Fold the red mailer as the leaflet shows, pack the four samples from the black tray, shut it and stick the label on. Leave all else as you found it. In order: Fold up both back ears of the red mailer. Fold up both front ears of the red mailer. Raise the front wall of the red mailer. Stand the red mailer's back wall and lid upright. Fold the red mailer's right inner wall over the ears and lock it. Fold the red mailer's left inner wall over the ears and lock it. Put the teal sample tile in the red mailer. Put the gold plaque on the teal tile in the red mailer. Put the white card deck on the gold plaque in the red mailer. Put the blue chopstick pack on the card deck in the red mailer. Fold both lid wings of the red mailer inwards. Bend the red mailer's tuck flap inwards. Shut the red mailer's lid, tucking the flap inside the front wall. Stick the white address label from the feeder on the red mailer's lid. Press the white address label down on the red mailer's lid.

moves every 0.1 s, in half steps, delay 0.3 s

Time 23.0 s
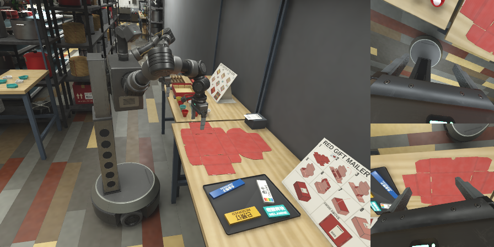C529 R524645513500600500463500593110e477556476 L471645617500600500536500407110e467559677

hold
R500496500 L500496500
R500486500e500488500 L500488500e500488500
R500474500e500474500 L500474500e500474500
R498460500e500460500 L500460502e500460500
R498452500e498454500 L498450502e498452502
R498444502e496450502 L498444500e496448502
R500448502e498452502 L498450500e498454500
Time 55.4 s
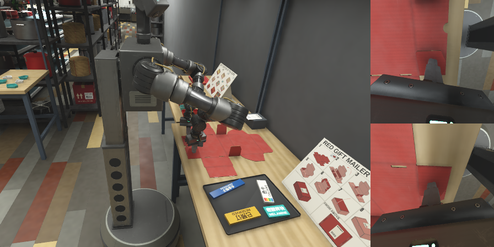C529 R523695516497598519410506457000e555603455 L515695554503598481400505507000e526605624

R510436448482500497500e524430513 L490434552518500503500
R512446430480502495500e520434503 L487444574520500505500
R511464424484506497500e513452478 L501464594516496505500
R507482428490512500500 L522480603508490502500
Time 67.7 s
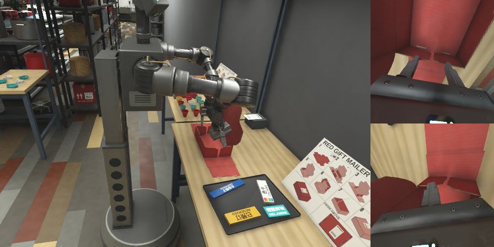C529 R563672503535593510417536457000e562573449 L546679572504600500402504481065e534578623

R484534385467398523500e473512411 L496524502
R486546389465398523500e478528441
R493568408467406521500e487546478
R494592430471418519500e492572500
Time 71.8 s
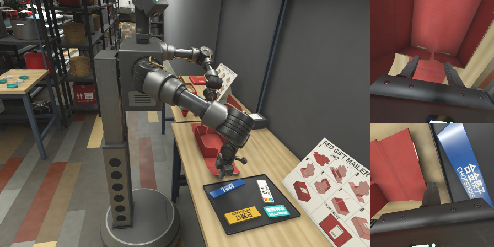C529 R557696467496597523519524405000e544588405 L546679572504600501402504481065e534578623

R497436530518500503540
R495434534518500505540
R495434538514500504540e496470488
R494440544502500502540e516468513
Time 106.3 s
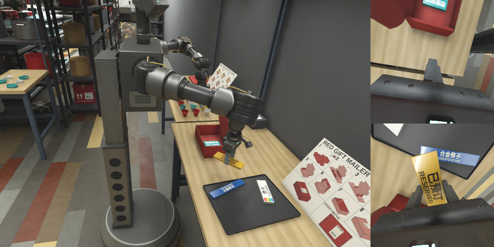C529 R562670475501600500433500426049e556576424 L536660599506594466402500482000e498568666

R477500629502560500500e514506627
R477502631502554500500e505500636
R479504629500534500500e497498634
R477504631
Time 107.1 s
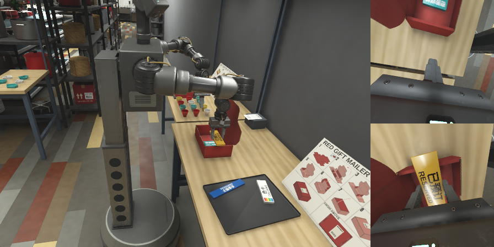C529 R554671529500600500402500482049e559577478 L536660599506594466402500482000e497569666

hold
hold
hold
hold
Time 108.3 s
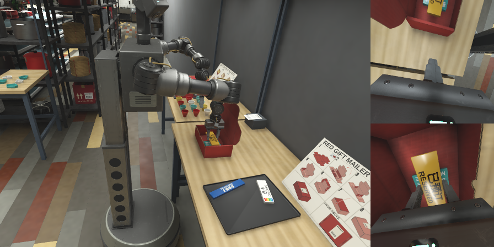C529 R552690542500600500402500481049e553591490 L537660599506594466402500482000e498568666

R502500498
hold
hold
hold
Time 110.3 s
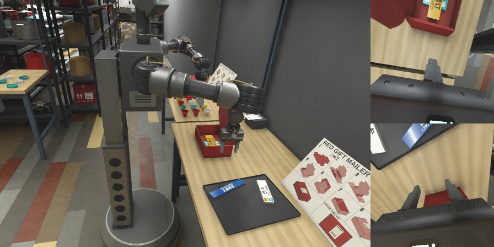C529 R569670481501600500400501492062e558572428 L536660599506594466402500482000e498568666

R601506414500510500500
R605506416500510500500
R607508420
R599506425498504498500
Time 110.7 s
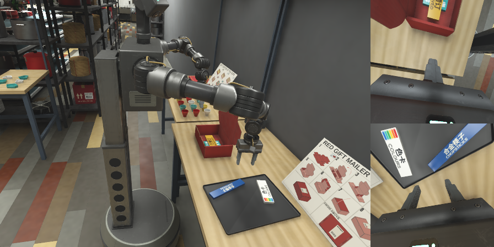C529 R588672461500600501400500498062e555572420 L536660599506594466402500482000e498568666

R564504454
R525500483
hold
hold
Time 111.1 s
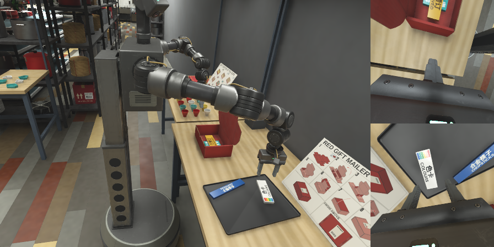C529 R607673446500600500400500501062e556575425 L536660599506594466402500482000e498568666

hold
R502544500
R502584498
R498604498
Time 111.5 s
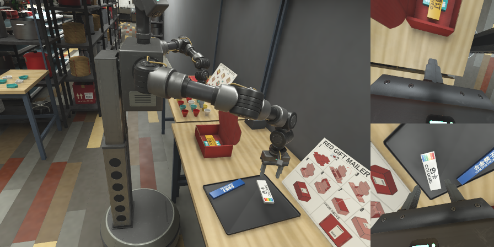C529 R607673446501600500400501501062e556575425 L536660599506594466402500482000e498568666

R502590500
R500568500
R498540500
R498516502
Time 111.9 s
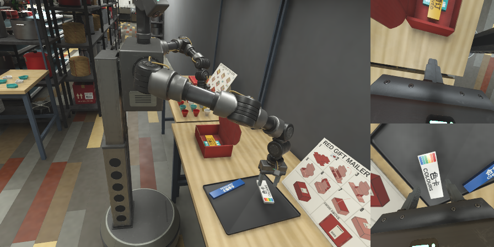C529 R608690446500600500400500501062e557588432 L536660599506594466402500482000e498568666

R500506500
hold
R500500500500500500460
R500500500500500500460
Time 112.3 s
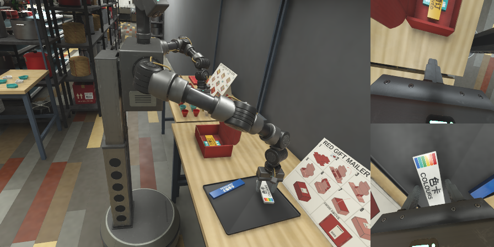C529 R607696446501600500400501501062e556592435 L536660599506594466402500482000e498568666

R498498500500500500460
R498500500500500500460
R500500500500500500490
R500500500500500500490
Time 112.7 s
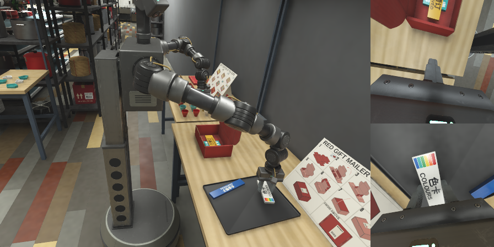C529 R607696446501600500400501501044e556592435 L536660599506594466402500482000e498568666

R500500500500500500490
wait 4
R500484500e502480492
R498462500
R496424504
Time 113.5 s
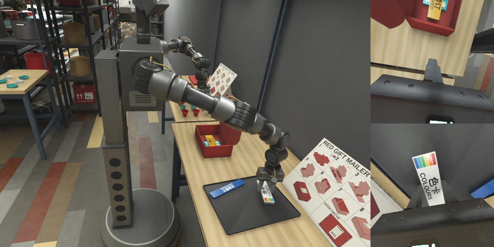C529 R607696446501600500400501501044e556592435 L536660599506594466402500482000e498568666

R486396509
R465390527500498500500
R438410546500494502500e488430452
R416444563500492502500e489456464
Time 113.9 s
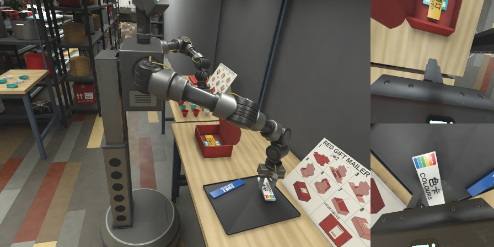C529 R607686447501600500400501501044e557581427 L536660599506594466402500482000e498568666

R405476575500492502500e493480482
R401494581500492502500e500494500
R401500583500492502500
R405502591502490502500
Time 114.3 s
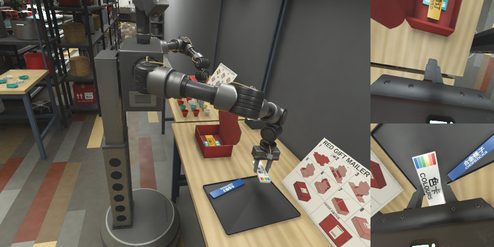C529 R593670457501600500400501498044e554571419 L536660599506594466402500482000e498568666

R413502597502490502500
R422502605500492500500
R432502610500492500500e525510591
R444504616500492502500e524508609
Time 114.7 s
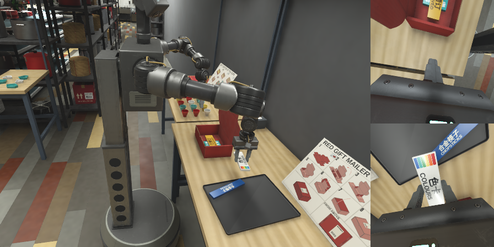C529 R574670474501600500400501491044e557572425 L536660599506594466402500482000e498568666

R456502621500492500500
R464504623500492500500
R472502625500492500500
R476504625
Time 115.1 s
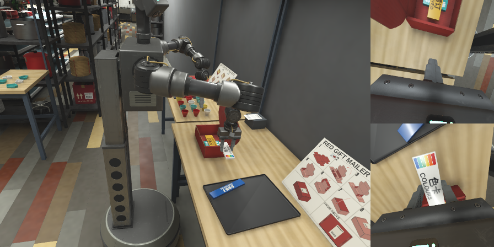C529 R561671497500600500401500486044e561575446 L536660599506594466402500482000e498569666

R475504627
R476504625e478504623
R478502617e472500611
R485500578e477504575
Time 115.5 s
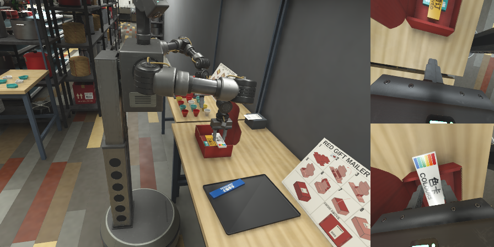C529 R555671522500600499402500482044e560578471 L536660599506594466402500482000e498569666

R493500530
hold
R500500494502500500500
hold
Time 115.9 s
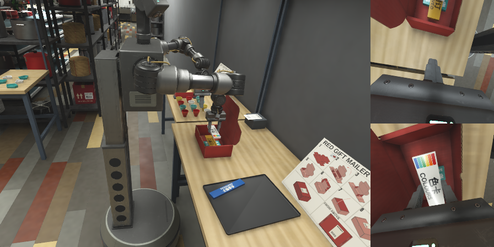C529 R552672542500600499402500482044e556578488 L536660599506594466402500482000e498568666

hold
R500530500
R502562500
R502582498
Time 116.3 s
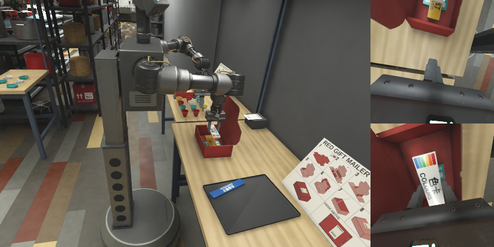C529 R552672542500600500402500482044e556579487 L536660599506594466402500482000e498568666

R502574498
R500556498
R498532500500500498513
R498512500
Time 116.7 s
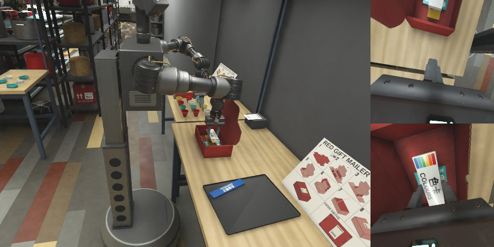C529 R552684542500600500402500482044e554588488 L536660599506594466402500482000e498568666

hold
hold
R500500500
hold
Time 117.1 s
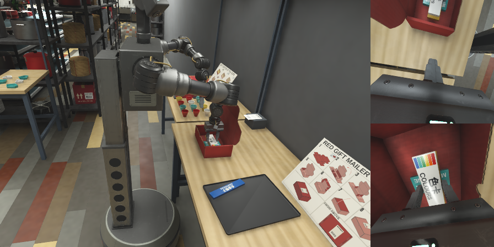C529 R552690542501600500402501482057e553591489 L536660599506594466402500482000e498568666

hold
hold
R500444500e512460494
R500394494e525422481
R505384462
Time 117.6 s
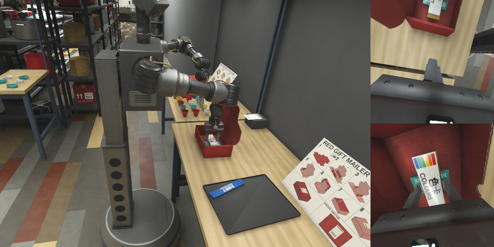C529 R552690542501600500402501482057e553592489 L536660599506594466402500482000e498568666

R509418422500496502493e533430423
R516456388500478502500e530448395
R519486367498456502500e522464383
R517502359498428502500
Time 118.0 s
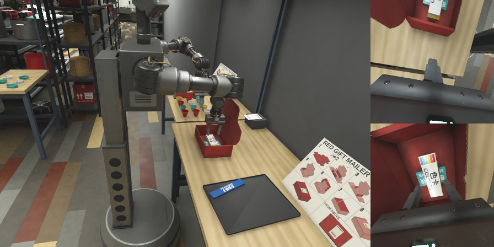C529 R552673537502600500402502482057e559577480 L536660599506594466402500482000e498568666

R519504357498404502500
R515506358498392502500
R515504360500390500500
R517506363500392500500e480472379
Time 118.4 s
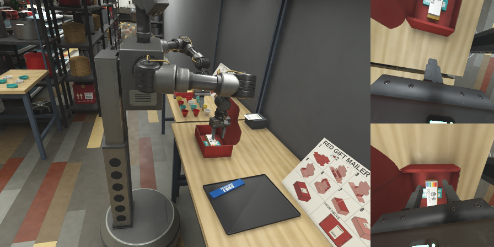C529 R556669511501600500415501447050e562571455 L536660599506594466402500482000e498568666

R517508363498392500500e472476383
R515508360498390500500e462482381
R515508362498392502500
R515508360500406502500e440510374
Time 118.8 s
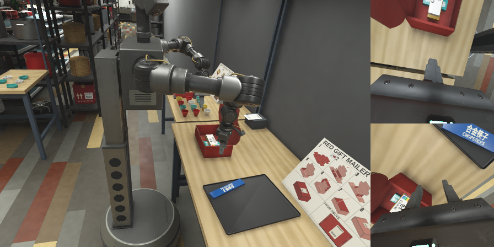C529 R559671482501600500476500403050e558566429 L536660599506594466402500482000e498568666

R513508370500428500500e434524380
R507508412500458500500e453518422
R503504466e483506473
Re496502498
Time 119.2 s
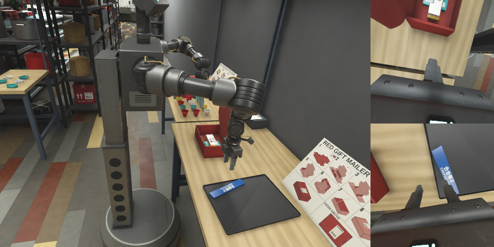C529 R562672454500600500544500410050e546567404 L536660599506594466402500482000e498568666

hold
hold
hold
hold
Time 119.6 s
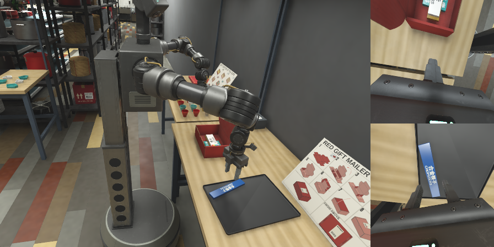C529 R563673447500600501555500416050e544568401 L536660599506594466402500482000e498568666

hold
R500500500
hold
hold
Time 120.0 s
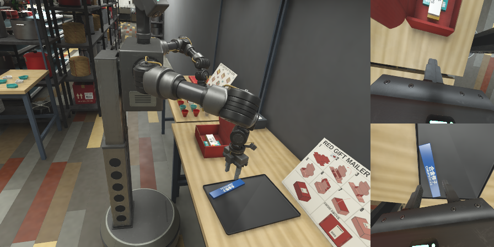C529 R563673447500600500555500416050e544568401 L536660599506594466402500482000e498568666

hold
R500542500500502500500e502534504
R498582502500504500500e502568508
R496600502500504500500
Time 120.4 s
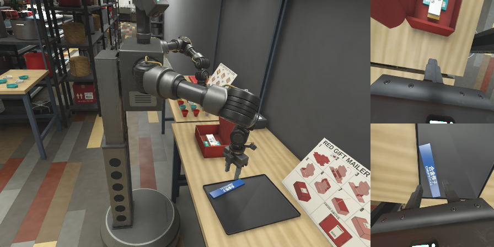C529 R563673447500600500555500416050e544568401 L536660599506594466402500482000e498568666

R500590500
R502566500
R498542500
R498518500
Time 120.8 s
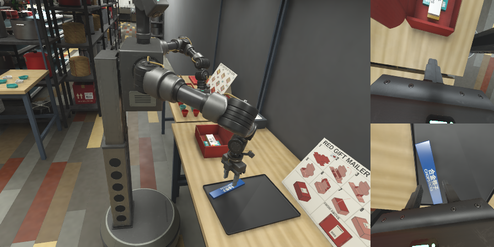C529 R563689447500600500553500415050e545581404 L536660599506594466402500482000e498568666

hold
hold
R500500500500500500460
R500500500500500500460
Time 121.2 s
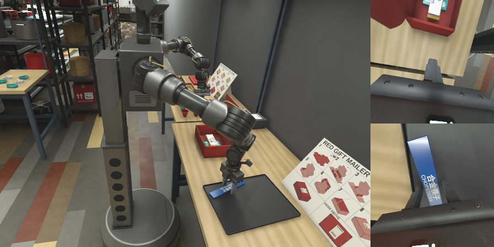C529 R563696447500600500553500415050e545585405 L536660599506594466402500482000e498568666

R500500500500500500460
R500498500500500500463
hold
hold
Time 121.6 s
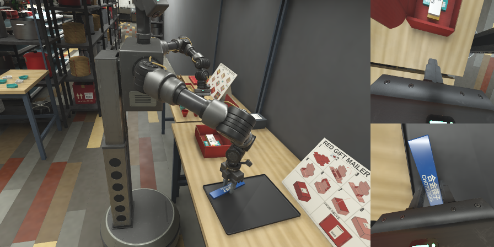C529 R563696447500600500553500415035e545585405 L536660599506594466402500482000e498568666

R500500500
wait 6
R500498502
hold
hold
hold
R500484500
R500462502
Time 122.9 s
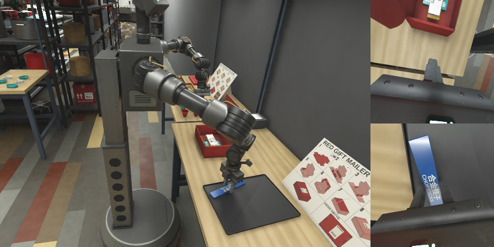C529 R563696447500600500553500415034e545585405 L536660599506594466402500482000e498568666

R500422508
R497390520500508500500
R492390550500542500500e516438513
R489412584500580500500e534454547
R488450612500602502500
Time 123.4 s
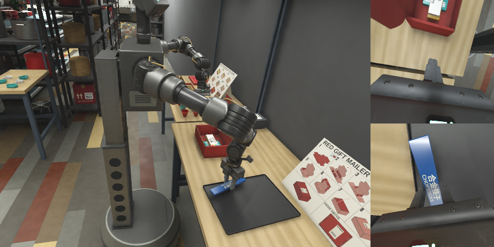C529 R563685448501600501553500415034e544577402 L536660599506594466402500482000e498568666

R487478628500610502500
R485496636500612502500
R485500634500610500500
R483502633502610500500e536514627
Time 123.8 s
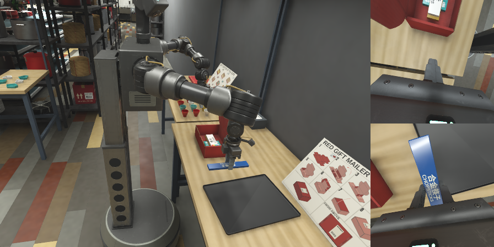C529 R561670466501600501499501400034e553572416 L536660599506594466402500482000e498568666

R483502633502610500500e527502631
R483502631502610500500e517506633
R483502633500604498500e507500636
R481504635500568500500e499498640
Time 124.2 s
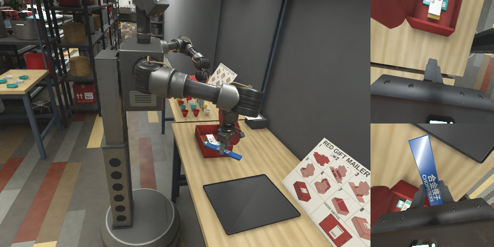C529 R558670493500600500429500430034e561575442 L536660599506594466402500482000e498568666

R483504635502528500500e489496636
R481506637502506500500e477512633
R483502629e470510623
R489502580
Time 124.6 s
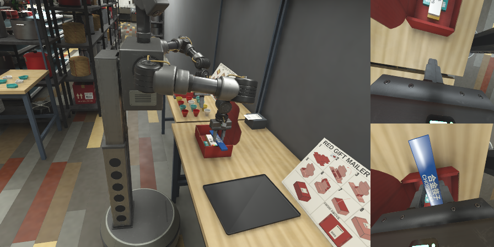C529 R555671521500600500402500481034e561576470 L536660599506594466402500482000e498569666

R495502530
R502498500
hold
hold
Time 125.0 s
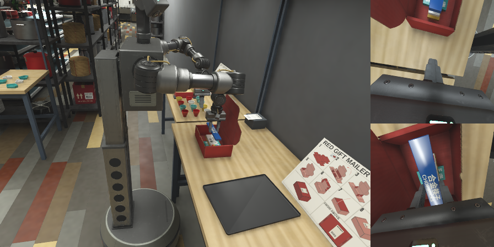C529 R552672542500600500402500482034e556577487 L536660599506594466402500482000e498568666

hold
R500526502
R500552500
R500564498
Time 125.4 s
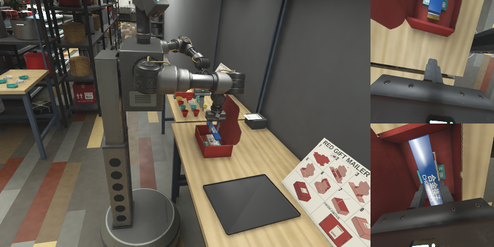C529 R552672542500600500402500482034e557577487 L536660599506594466402500482000e498568666

R502560498
R500548498
R498530500500500498514
hold
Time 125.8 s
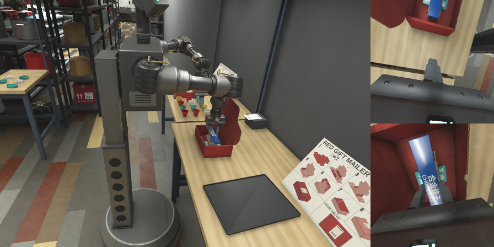C529 R552682542500600500402500482034e555585488 L536660599506594466402500482000e498568666

R498504500
hold
hold
hold
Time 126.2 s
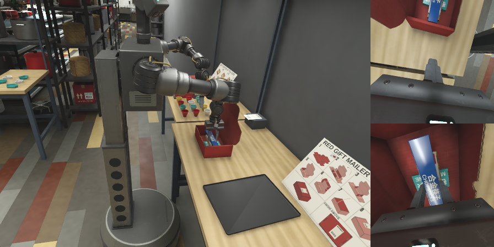C529 R552687542501600500402501482041e554588489 L536660599506594466402500482000e498568666

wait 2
R500450500
R500400500e518426487
R500374498e519406485
R500378488500500502492e515394483 Le502498500
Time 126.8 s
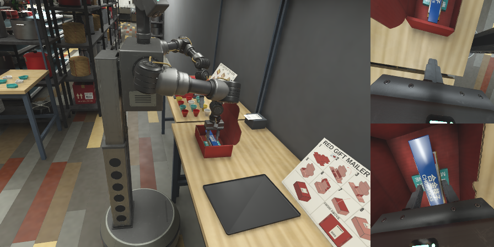C529 R552687542501600500402501482048e555586488 L536660599506594466402500482000e498568666

R505384466502500502500e518398455
R510402438504500502500e519400425 L498494496
R517416415508500502500e518410393 L503452484
R520426399512500504500e513428370 L509410468502500500540
